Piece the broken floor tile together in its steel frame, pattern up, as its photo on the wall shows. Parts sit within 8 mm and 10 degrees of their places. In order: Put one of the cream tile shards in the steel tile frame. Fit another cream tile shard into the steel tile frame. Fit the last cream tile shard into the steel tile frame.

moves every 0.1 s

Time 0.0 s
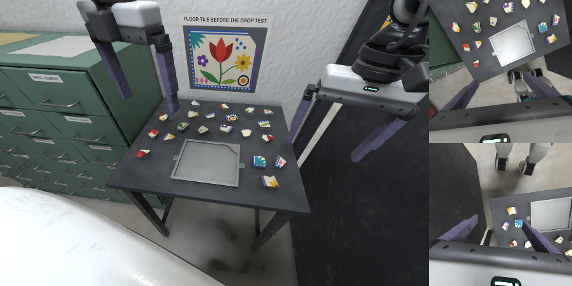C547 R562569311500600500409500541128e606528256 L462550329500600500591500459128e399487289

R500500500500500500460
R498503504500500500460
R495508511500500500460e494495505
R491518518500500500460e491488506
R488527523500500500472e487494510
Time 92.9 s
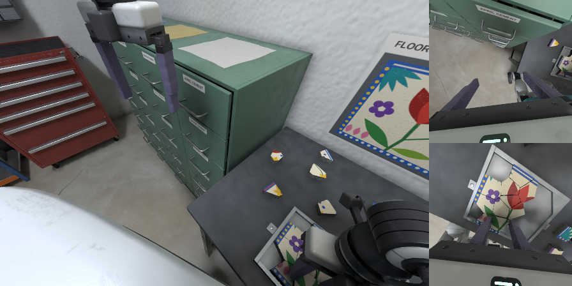C547 R552617254495599489589500455050e623553229 L462550329500600500591500459128e399486289

R500500500
hold
hold
R499500500500500500515
hold
R500500500
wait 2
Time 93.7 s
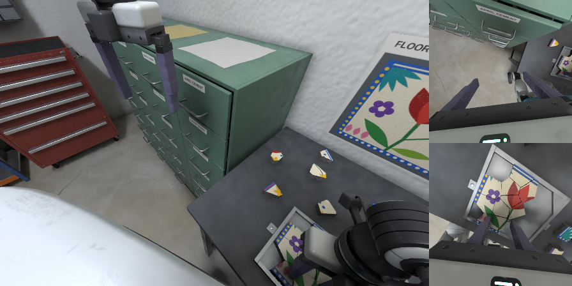C547 R552617254495599489589500455066e623553229 L462550329500600500591500459128e399486289

hold
R500497500 L500500498
R500492500 L499500494500502500500
R502490503 L497500484500505500500
R505492509499501500500 L495500470500508500500
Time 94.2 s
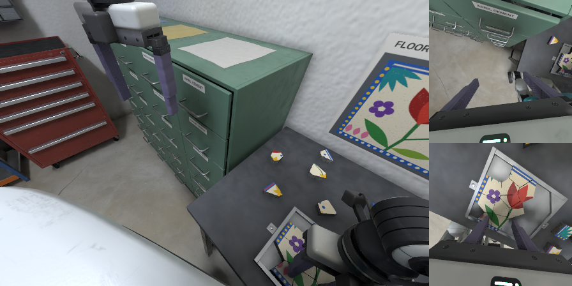C547 R552615255495599489589500455065e623551229 L462550326500600500590500456128e397487288

R511496520499502500500e502491501 L494500461500511500500
R520498535499503501500 L494500459500511500500
R527500547498504501500 L495501468499509500500
R530500554498505501500 L497503482499505500500
R531500556499505501500 L498503493499502500500
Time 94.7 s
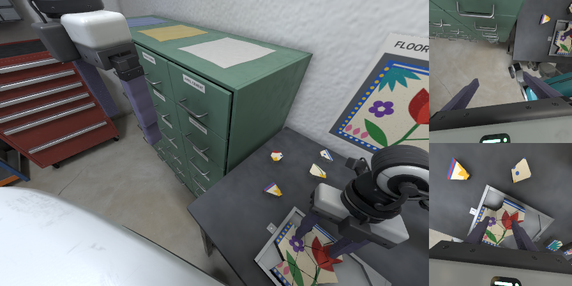C547 R563613275492599486586500449065e623548232 L459550309500600501581500442128e389492282

R532500556499504501500 L499502497
R532500557499504500500
R532500557499505500500
R530500555499505500500
R528500551500504500500
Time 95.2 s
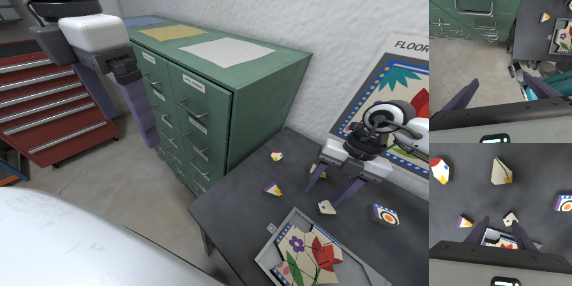C547 R581613305488598483581500441065e614547246 L459551308500600500581500441128e388492282

R526500547500503500500
R523500541500503500500
R519501536500503500500
R514503527
R509506515501501499500
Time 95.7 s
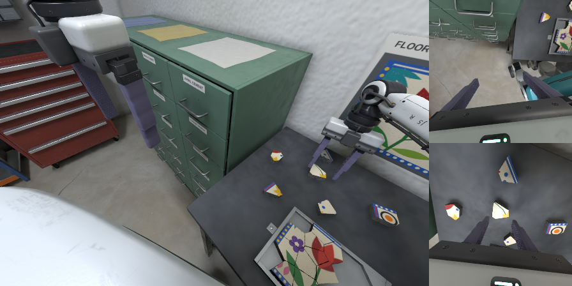C547 R592613325485597482578500437065e598545263 L459551308500600500581500441128e389492282

R505506507501501499500
hold
hold
hold
R500501500
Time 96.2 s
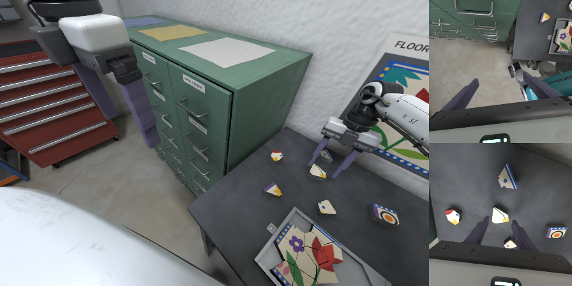C547 R593615327486597483577500437065e596545264 L459551308500600500581500441128e388492282

R500506500
R499511500
R499513500500501500500
R500511500
R500507500
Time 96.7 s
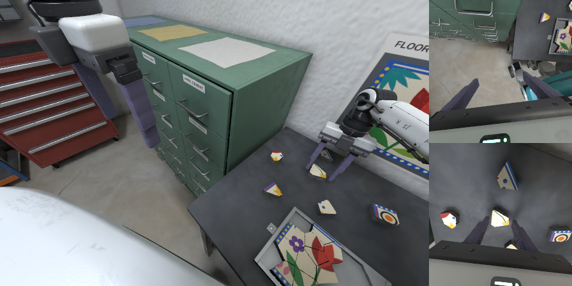C547 R593620327486597483577500436065e595547264 L459551308500600500581500441128e388492282

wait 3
R500500500500500500460
R500500500500500500460
R500500500500500500460
hold
hold
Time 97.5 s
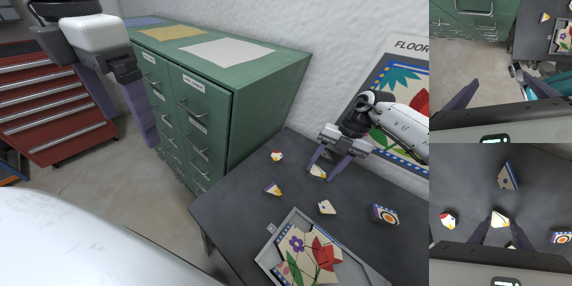C547 R593621327486598483577500436052e595548264 L459551308500600500581500441128e388492282

R500500500500500500460
R500500500500500500490
R500500500500500500490
R500497500500500500490
R500491500
R500483499500499500500
R499476496500497500500 L500500500
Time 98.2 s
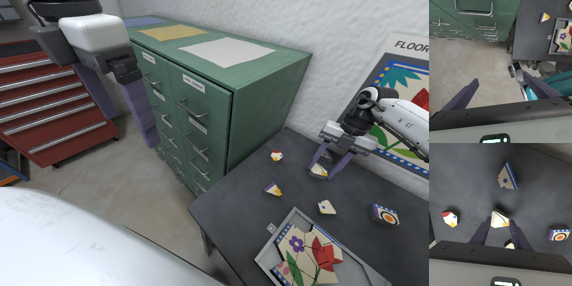C547 R593617327486598483577500436052e596546264 L459551308500600500581500441128e388492282

R495477486500493500500
R491487472499488500500
R487496459499483501500
R484500450499479501500
R482500443499477501500
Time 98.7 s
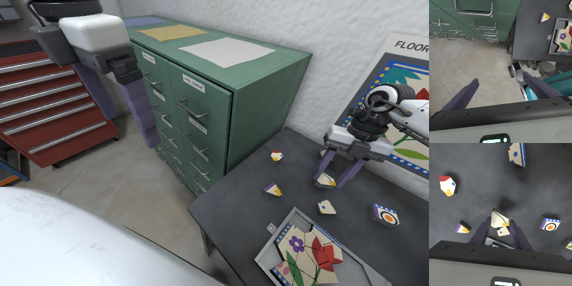C547 R587611310491598481591500458052e611545251 L459551308500600500581500441128e388492282

R480500439499476501500
R479500436498475501500
R479501435498475500500
R479501435498475500500e515498472
R479500435498475501500
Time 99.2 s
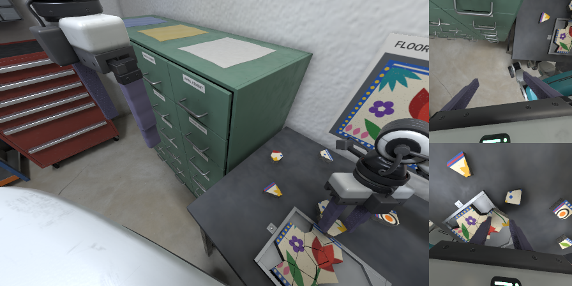C547 R576611276502598479600499504052e623546232 L459551308500600500581500441128e388492282

R479500437498475501500
R481501442498476501500
R484501451499479501500
R489504468499486500500
R494506484499492500500
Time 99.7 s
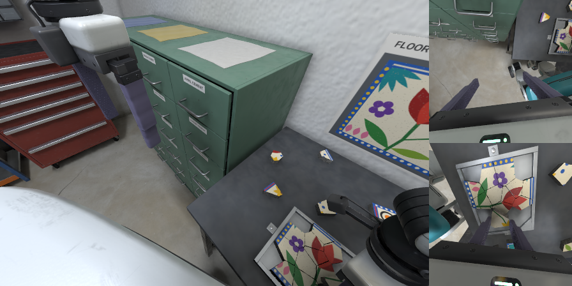C547 R568612249510598481591499542052e626547224 L459551308500600500581500441128e388492283

R497505495
R499502499
hold
hold
R500500500
R501502499
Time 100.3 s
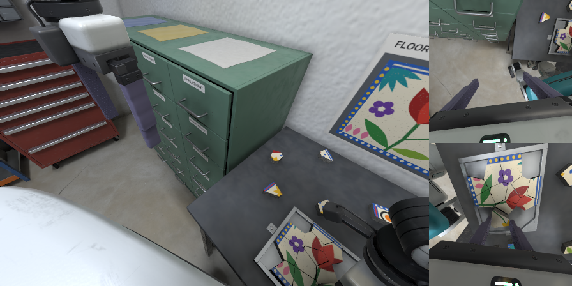C547 R567613247510597480590500544052e626548224 L459551308500600500581500441128e388492282

R501503499
R501504500
R501505500
R500505500
R500505500
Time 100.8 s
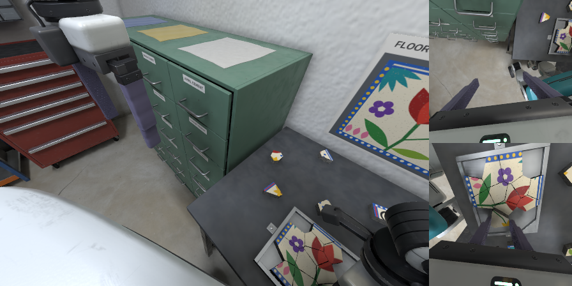C547 R567616247510598480590500544052e626549223 L459551308500600500581500441128e388492282

R499506500
R499506501
R500505501
R500505500
R500505500
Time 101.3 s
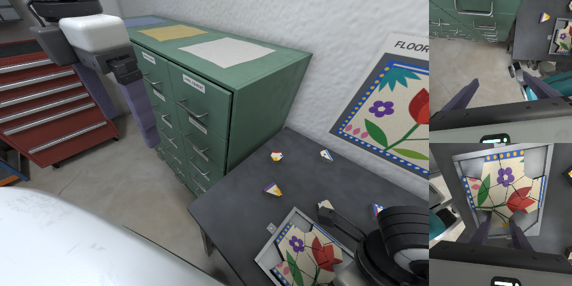C547 R567619247510597480590500544052e626551223 L459551308500600500581500441128e388492282

R500504501
hold
hold
R500500500500500500514
R500501500499500500512
hold
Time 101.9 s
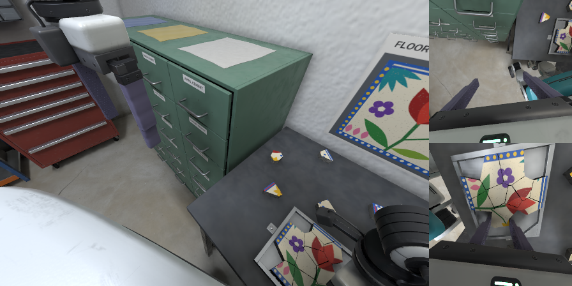C547 R567620248510597479590500544058e625551224 L459551308500600500581500441128e389492282

hold
hold
R500496500
R500490500
R505486498501502500500
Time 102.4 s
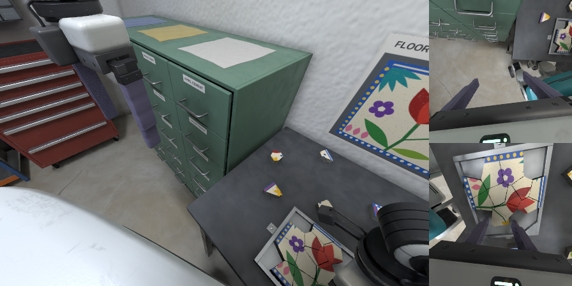C547 R567617247510597480590500544064e625550224 L459551308500600500581500441128e389492282

R513486496502504501500
R529490491503508501500
R547496484505513502500
R556499477506516502500
R556500469506517502500
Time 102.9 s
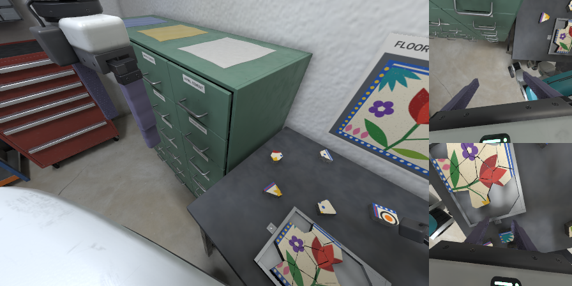C547 R589614239503599487597501524064e630542192 L459551308500600500581500441128e388492283

R552500462506518501500
R546500456507518500500e461475409
R538499453507517499500e451479421
R530499454506516499500
R520502465504512499500
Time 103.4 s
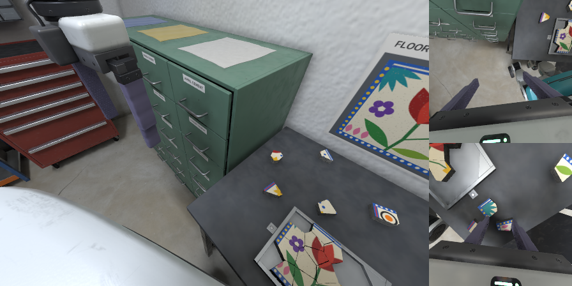C547 R610613216500600499600500493064e608530146 L459551308500600500581500441128e389492283

R511506480502507499500
R505506491
hold
hold
hold
R500505500500501500500
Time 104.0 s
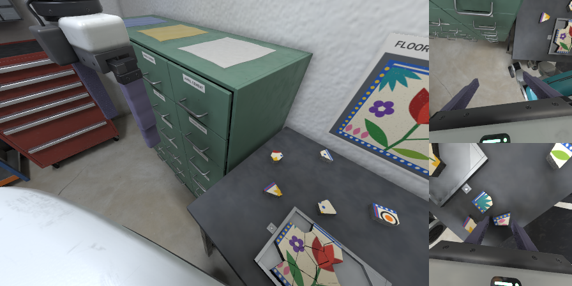C547 R612615212500600500599500489064e602527141 L459551308500600500581500441128e389492282

R500510500
R500511500
R500510500
R500506500
R500502500
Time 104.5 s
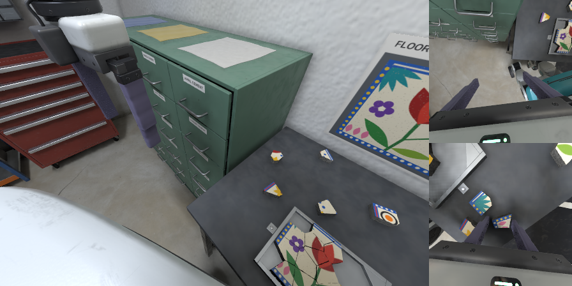C547 R612620212500600500599500488064e604527142 L459551308500600500581500441128e389492282

hold
hold
R500500500500500500460
R500500500500500500460
R500500500500500500460
R500500500500500500460
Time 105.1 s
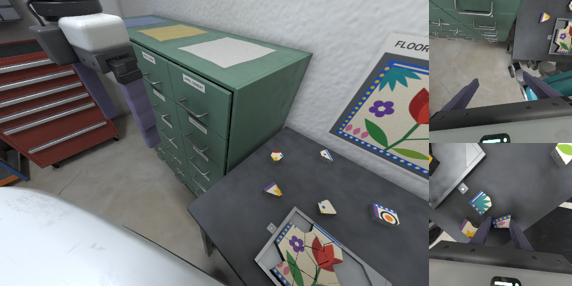C547 R612620212500600500599500488051e604527142 L459551308500600500581500441128e389492282

R500500500500500500490
R500500500500500500490
R500499500500500500490
R500494500
R500487501
R499479505
R495475512500499500500e504506502
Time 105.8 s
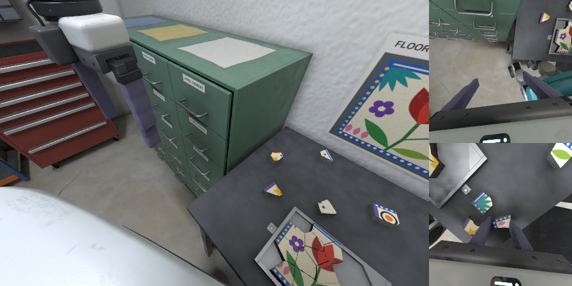C547 R612615213500600500599500488051e603527141 L459551308500600500581500441128e389492282

R486482530500497500500e524512521
R477493548500495500500
R469499560500493500500
R464500564500493501500
R460500561500493501500
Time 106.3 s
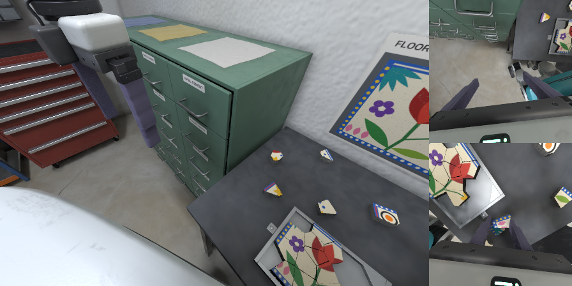C547 R598610239500600499600500498051e624536169 L459551308500600500581500441128e388492282

R456500555501493500500e524517585
R452500546501493500500
R449499538501493500500
R445500529501493501500
R442500521501493501500
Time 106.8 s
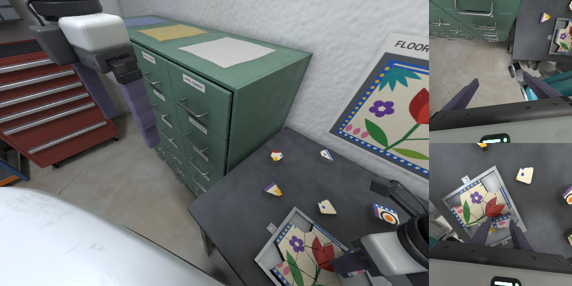C547 R572610262501600499599499510051e629544214 L459551308500600500581500441128e389492282

R439500514501493501500
R437500508500493501500e470506567
R440500503500493501500
R447500500500494501500
R465504499500496501500
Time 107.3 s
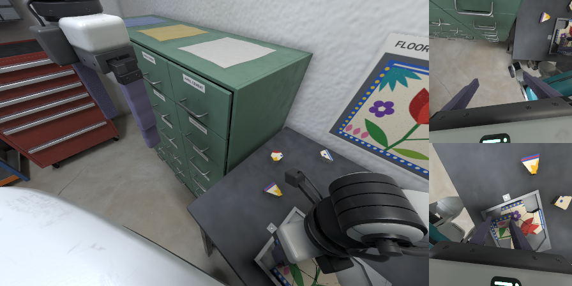C547 R540610266501600500597499523051e612548248 L459551308500600500581500441128e389492282

R483507499
R494505499500499501500
hold
hold
hold
R500500501
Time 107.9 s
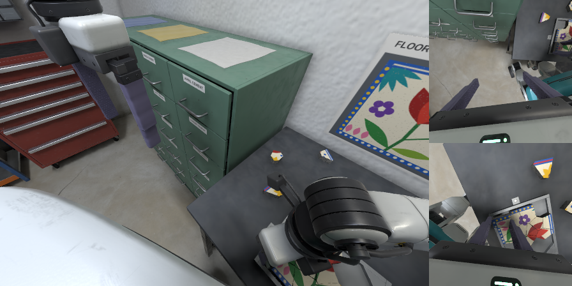C547 R535612266500600500597500525051e609550252 L459551308500600500581500441128e389492282

R500501501500499500500
R500503500
R500505500
R500505500
R500505500
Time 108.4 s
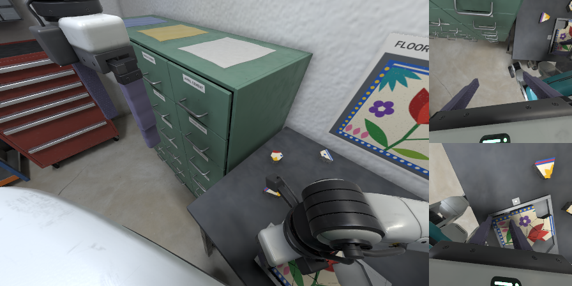C547 R535614266500600500597500526051e609551252 L459551308500600500581500441128e388492282

R501505499
R501504499
R501504500
R501504500
R500504500
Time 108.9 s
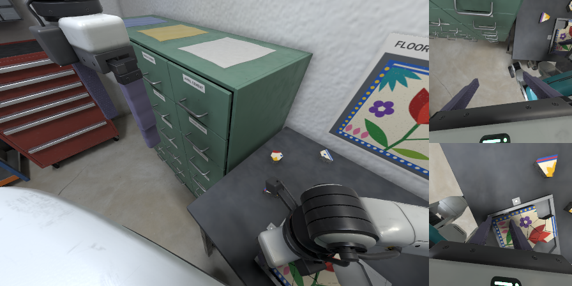C547 R536616266500600500597500526051e609553251 L459551308500600500581500441128e389492282

R499503500
R499502500
hold
hold
hold
R500500500501500500516
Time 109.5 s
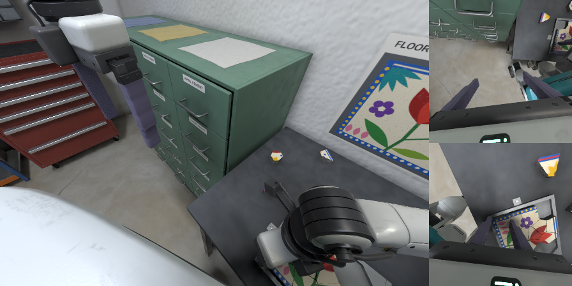C547 R535618266500600500597500526051e609553251 L459551308500600500581500441128e388492282

hold
R500500500
hold
hold
hold
hold
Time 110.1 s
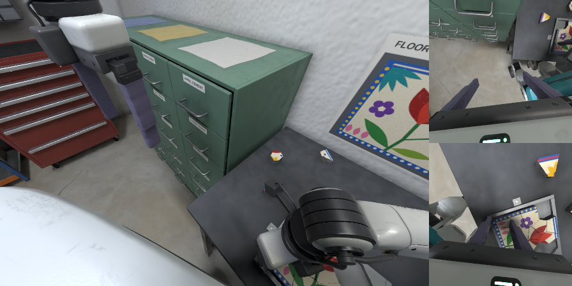C547 R535618266500600500597500526061e609553251 L459551308500600500581500441128e389492282

hold
R500497500 L501500497500502500500
R500492500 L503500492500505500500
R501490503500503500500 L507500483500510500500
R503491510499509500500 L511500471500515500500
